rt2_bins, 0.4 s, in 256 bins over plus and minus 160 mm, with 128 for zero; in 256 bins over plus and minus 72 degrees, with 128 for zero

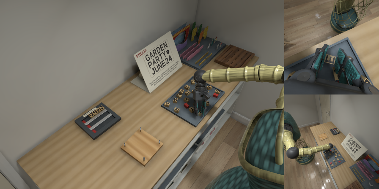R 537 -587 48, -34 25 -90, 60 80 0, 31. Base. Camera 124 343 1149, 50 -50 -71, -70 -71 1

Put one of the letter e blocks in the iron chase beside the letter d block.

0 129 129 151 128 128 128 202 128 128 128
